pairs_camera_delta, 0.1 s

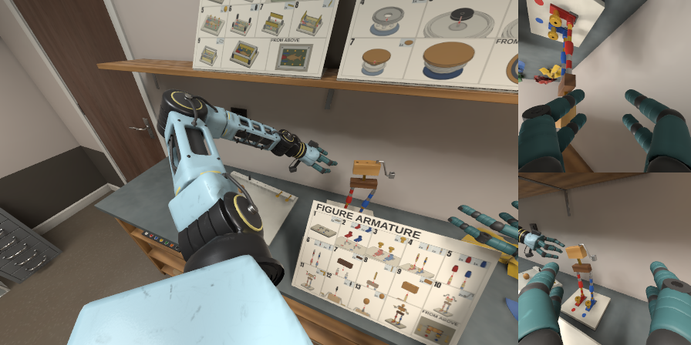R 513 94 387, -10 -55 83, 100 -6 8, 112, tips 19 -66 131, 19 66 131, -19 66 131, -19 -66 131. L 260 -42 671, 85 25 47, -23 -63 74, 50, tips 19 33 131, 19 -33 131, -19 -33 131, -19 33 131. Base. Head 72 38. Camera 652, 0 -78 -62

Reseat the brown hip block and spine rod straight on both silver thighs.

R: position x=+0 y=+0 z=+0 thumb thumb_x=+0 thumb_y=+0 thumb_z=+0 index index_x=+0 index_y=+0 index_z=+0 middle middle_x=+0 middle_y=+0 middle_z=+0 ring ring_x=+0 ring_y=+0 ring_z=+0 | L: position x=+20 y=+6 z=-15 rotation rx=+0.4 ry=+12.6 rz=+8.2 thumb thumb_x=+0 thumb_y=-1 thumb_z=+0 index index_x=+0 index_y=+0 index_z=+0 middle middle_x=+0 middle_y=+0 middle_z=+0 ring ring_x=+0 ring_y=+0 ring_z=+0 | base forward=+0 left=+0 turn_left=+0.0
